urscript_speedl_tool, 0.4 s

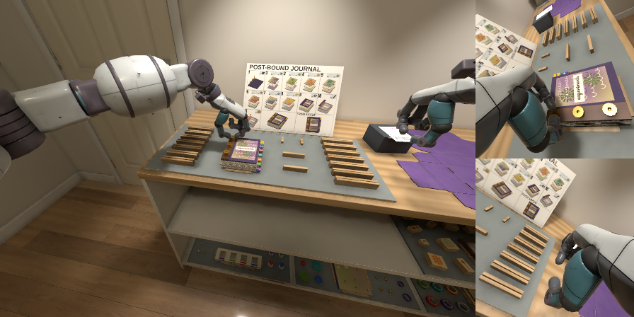R 449 240 400, 0 100 0, 19 0 98, 16, tips 24 33 133, 26 84 136, 9 54 93. L -19 352 594, -5 100 1, -97 -5 -23, 4, tips 24 -40 133, 27 -73 135, 9 -55 79. Base. Camera 412, 0 61 79, 100 0 0

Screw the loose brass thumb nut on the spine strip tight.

speedl(in_tool([0.000, 0.000, 0.000, 0.00, 0.00, 0.00]), a=5) # right
rq_move(221) # right
set_thumb([0.000, 0.000, 0.000]) # right
set_index([0.000, 0.000, 0.000]) # right
set_middle([0.000, 0.000, 0.000]) # right
speedl(in_tool([0.001, 0.000, -0.001, 0.01, -0.03, 0.50]), a=5) # left
rq_move(255) # left
set_thumb([0.000, 0.000, 0.000]) # left
set_index([0.000, 0.000, 0.000]) # left
set_middle([0.000, 0.000, 0.000]) # left
set_base([0.000, 0.000, 0.000])
